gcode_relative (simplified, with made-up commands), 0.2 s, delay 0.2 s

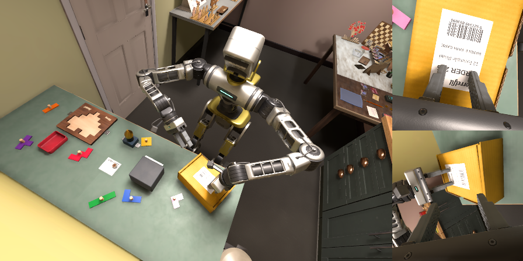R 441 4 184, 14 81 -57, -6 -57 -82, 60. L 472 198 90, -1 -26 -96, -99 15 -3, 36. Base. Camera 799 219 875, -53 -26 -81, -59 80 12

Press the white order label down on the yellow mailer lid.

T2 G91 G1 X-0.2 Y1.0 Z13.0
